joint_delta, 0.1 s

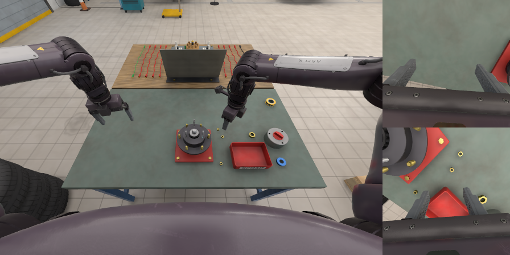R joints 105 34 -116 94 -72 11 -84, 510 -175 174, 0 0 -100, 79 -61 0, 62. L joints 122 52 -131 99 -72 16 -38, 494 321 216, 0 0 -100, 18 -98 0, 110. Torso joints 784. Base. Head 0 55. Camera 129 0 684, 57 0 -82, 0 -100 0

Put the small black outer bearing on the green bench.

R521426515508494527561500 L498500500500502499500500 T502 B500500500 E501500
